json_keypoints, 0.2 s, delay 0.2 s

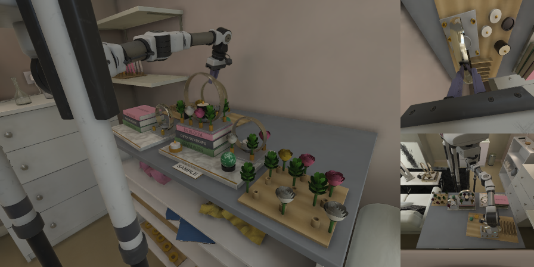R 935 -181 189, 16 31 -94, -88 47 0, 21. Base. Camera -133 -405 351, 88 26 -39, 25 -96 -7
{"arm": {"points": [915.6, -217.5, 301.7, 953.0, -190.5, 189.0, 916.8, -171.2, 189.1]}, "base": [0.0, 0.0, 0.000]}

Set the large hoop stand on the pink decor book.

{"arm": {"points": [906.9, -226.4, 329.6, 936.9, -193.7, 217.2, 909.3, -182.4, 217.0]}, "base": [0.1, 0.1, 0.000]}
